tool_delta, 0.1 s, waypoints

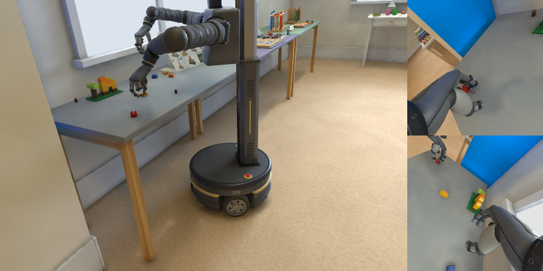R -373 294 1831, 0 100 0, -65 0 -76, 46, tips 15 16 124, 23 77 126, 6 77 125, -10 40 66, -21 40 59. L -333 425 1365, 1 100 8, 79 -5 61, 25, tips 15 -27 125, 25 -68 126, 6 -67 126, -10 -40 64, -22 -40 57. Base. Camera 1266, -3 44 90, 100 6 0

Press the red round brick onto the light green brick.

R500500500500500500501t500500500i500500500m500500500r500500500l500500500 L440429511506494500520t500511500i499491499m500489499r500500502l500500502
